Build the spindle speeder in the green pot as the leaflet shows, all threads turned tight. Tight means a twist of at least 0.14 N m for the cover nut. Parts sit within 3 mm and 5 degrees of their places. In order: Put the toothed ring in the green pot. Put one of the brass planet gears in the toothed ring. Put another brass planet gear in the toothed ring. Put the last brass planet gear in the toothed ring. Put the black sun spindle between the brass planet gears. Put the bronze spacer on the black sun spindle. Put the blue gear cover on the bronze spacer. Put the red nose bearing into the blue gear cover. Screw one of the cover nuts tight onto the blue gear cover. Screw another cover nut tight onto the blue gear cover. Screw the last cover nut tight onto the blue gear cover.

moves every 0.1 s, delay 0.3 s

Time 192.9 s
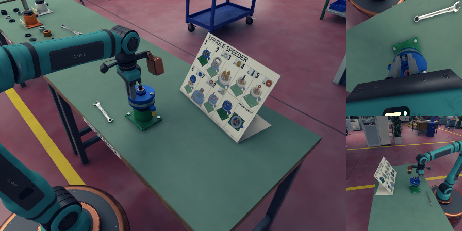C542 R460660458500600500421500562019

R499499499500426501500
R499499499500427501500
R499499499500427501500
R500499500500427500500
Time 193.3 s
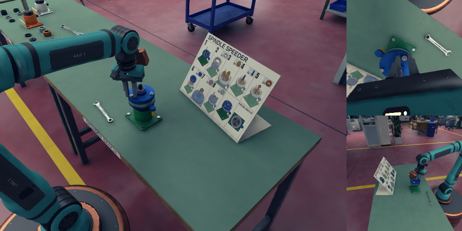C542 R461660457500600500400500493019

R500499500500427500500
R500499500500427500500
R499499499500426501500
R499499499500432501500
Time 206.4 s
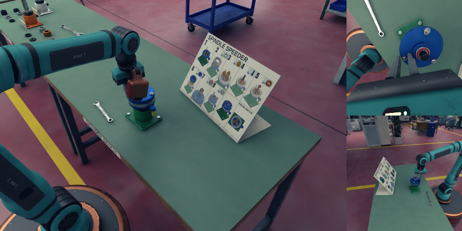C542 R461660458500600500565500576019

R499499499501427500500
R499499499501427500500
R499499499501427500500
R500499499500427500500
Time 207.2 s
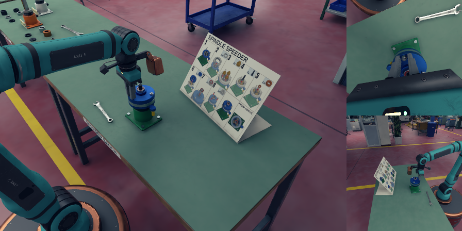C542 R460660457500600500425500566019

R499499499500427500500
R500499499500427500500
R500499500500427501500
R500499499500427501500
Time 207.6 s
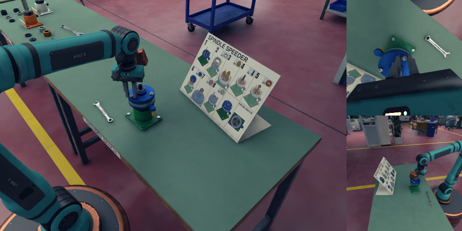C542 R460660457500600500402500479019

R499499499500426500500
R499499499500426500500
R499499500500426500500
R500499500500435500500
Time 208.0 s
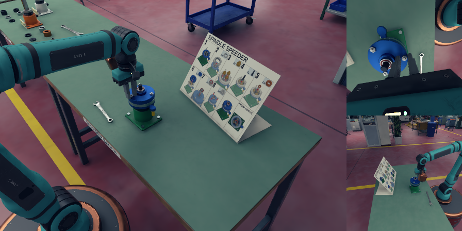C542 R461660457500600500441500420019

R500499500500457500500
R499499499500478500500
R499499499
hold
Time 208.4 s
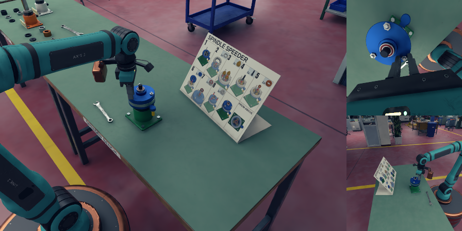C542 R461660458500600500520500402019

hold
R500499499500500500489
hold
hold
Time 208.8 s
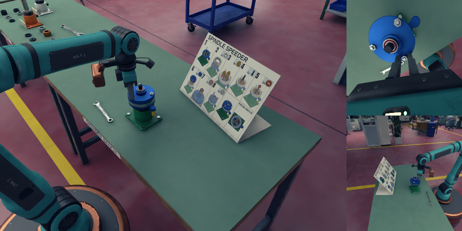C542 R460660457500600500527500404019

hold
R499499499500502500500
R500499500500519500500
R500499500500541500500
R500499500500560500500
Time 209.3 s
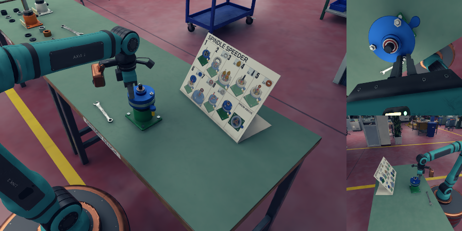C542 R460660457500600500527500404012

R500499500500569500500
R500499499500573500500
R500499499500574499500
R500499499500574499500
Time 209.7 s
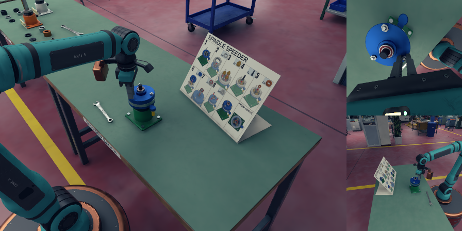C542 R460660457500600500463499407012

R500499499500574499500
R500499499500573499500
R500499499500573499500
R500499499500573499500
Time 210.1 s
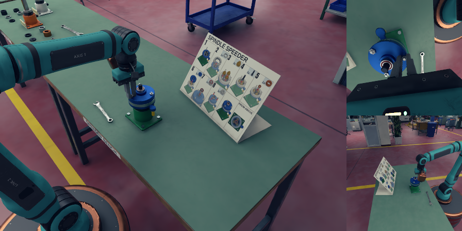C542 R460661457499600500406499465012

R499499499500574499500
R499499499500574499500
R499499499500574499500
R499499499500573500500
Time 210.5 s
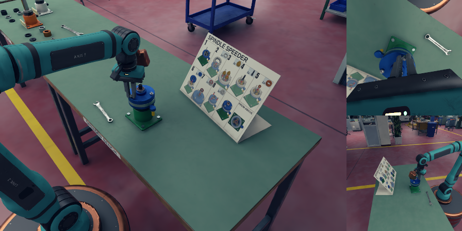C542 R460661457499600500407499536012

R499499499500573500500
R499499499499573500500
R499499499499573500500
R499499500499573500500
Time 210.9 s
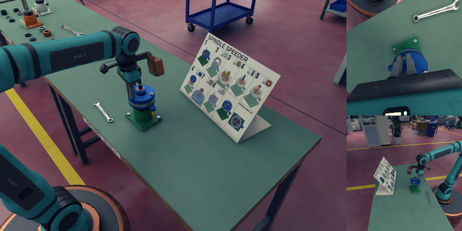C542 R461661457500600501474499597012

R499499500499574500500
R499499500500574500500
R500499500500574500500
R500499500500573500500
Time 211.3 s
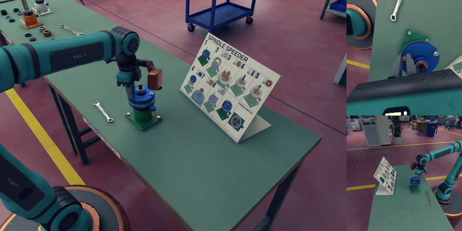C542 R461661457500600500544500590012

R500499500500573500500
R500499500500573500500
R499499500500559500500
R499499500500537500500
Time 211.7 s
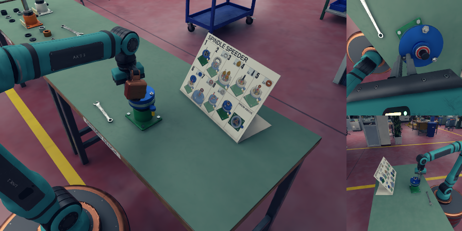C542 R460661457501600500596499528012

hold
hold
hold
hold
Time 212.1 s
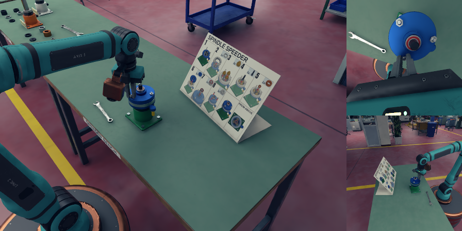C542 R460661457500600500597499475012

R500499500501500500510
R500499500501500500507
hold
hold
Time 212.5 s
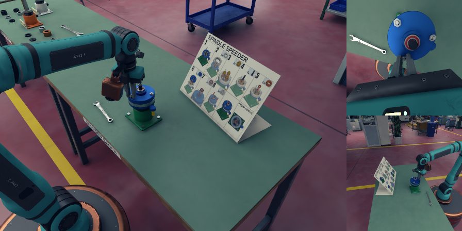C542 R460661457500600500597499475022

R499498499500494500500
R499499499500474500500
R499499499500452500500
R499499499500436500500
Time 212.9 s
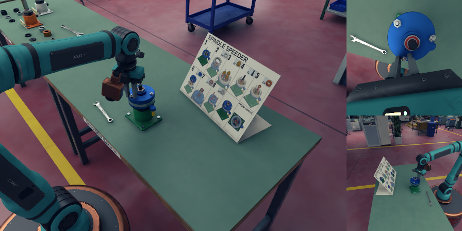C542 R461661458500600500597500476019

R499499499500430500500
R499499499500427500500
R499499500500427500500
R499499500500426500500
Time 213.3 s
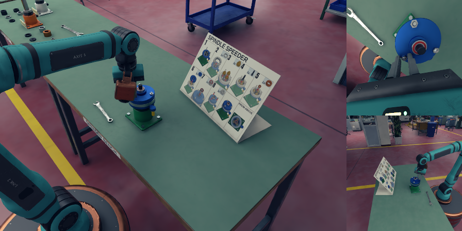C542 R461661457500600500589500545019

R499499500500427500500
R500499499500427500500
R500499499501427500500
R500499499501426500500
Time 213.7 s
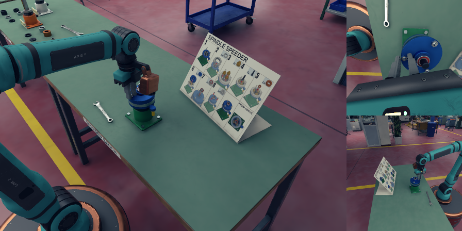C542 R460661458500600500537500593019

R499499499501426500500
R499499499501426500500
R499499499500427500500
R499499499500427500500
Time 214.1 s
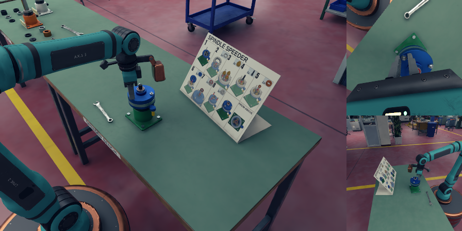C542 R461661458500600500456500590019

R499499499500427500500
R499499499501427500500
R500499499501427500500
R500499499500426500500
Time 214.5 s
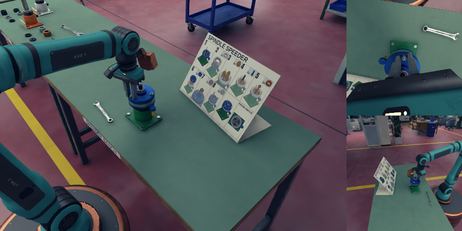C542 R460661458500600499404500528019

R500499500500426500500
R500499500500426501500
R499499500500427501500
R499499499500427500500
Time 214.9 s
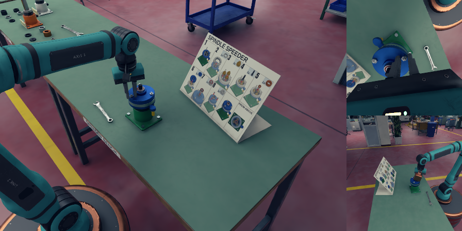C542 R461661457500600500414500448019

R499499499500427500500
R499499499500429500500
R500499500500447500500
hold
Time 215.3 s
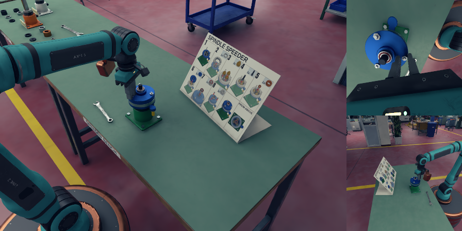C542 R460661457500600500480500402019

R500499499500488500500
hold
R499499499
hold
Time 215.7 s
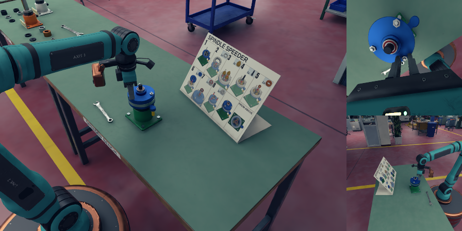C542 R461661458500600500526500404019

R499499500500500500481
hold
hold
hold
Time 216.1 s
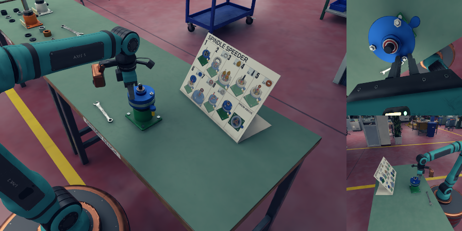C542 R461661457500600500527500404012

R499499499500511500500
R499498499500532500500
R499498499500553500500
R499498499500566500500
R499499499500571500500
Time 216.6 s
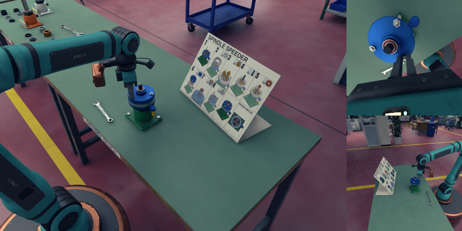C542 R461661457500600500516500401012

R499499500500573500500
R499499500500573500500
R499499500500573500500
R499499500500573500500
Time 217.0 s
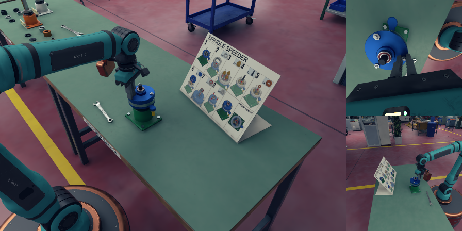C542 R461661457500600500443500418012

R499499500500573500500
R499499500500573500500
R499499500500573499500
R499498500500573499500
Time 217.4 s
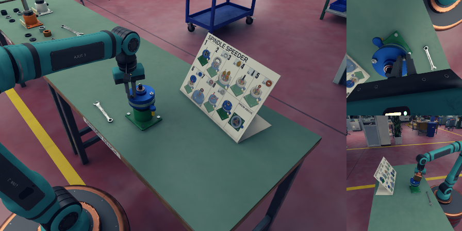C542 R460661457499600500401499487012

R499499500500573500500
R499499500500573500500
R500499500500573500500
R500499500500573500500
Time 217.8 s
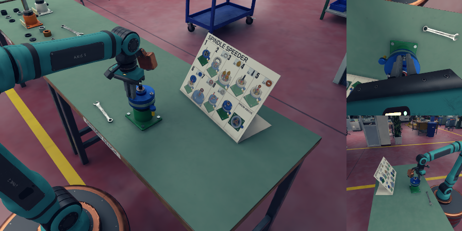C542 R460661457500600500423500564012

R500499500499573500500
R500499500499573500500
R499499500499573500500
R499499500500568500500
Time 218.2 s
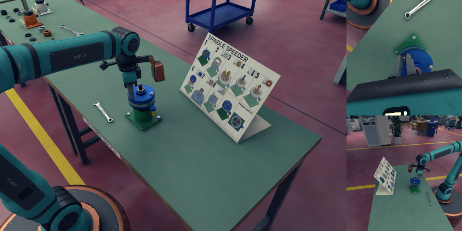C542 R460661457500600501495499600012

R499499500500557500500
R500498500500544500500
R500498499500531500500
R500498499500521500500
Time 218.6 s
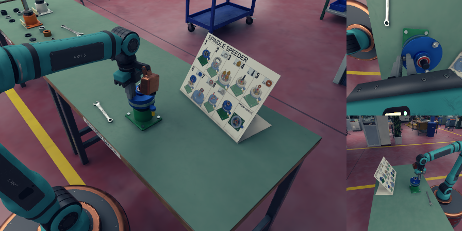C542 R460661457500600500566500575012

hold
hold
hold
hold
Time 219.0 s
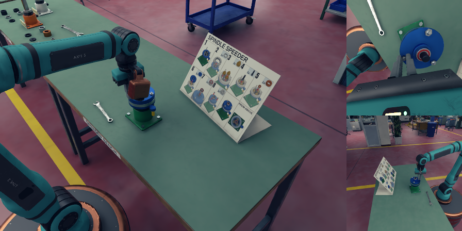C542 R460661457500600500585500553012

R499498500500501500510
R499498500500501500508
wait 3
R500499499
R500499499
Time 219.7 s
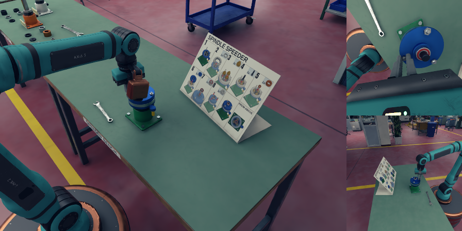C542 R460661457500600500585500553014

R499490499
R498479498
R495462494
R492449490
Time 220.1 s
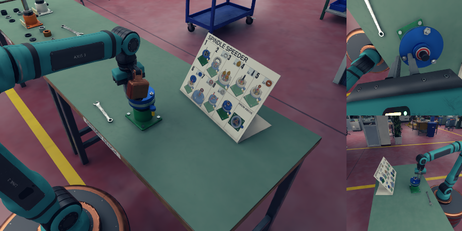C542 R461659458500600500585500552020

R489442487
R488444486
R490455488
R492468490
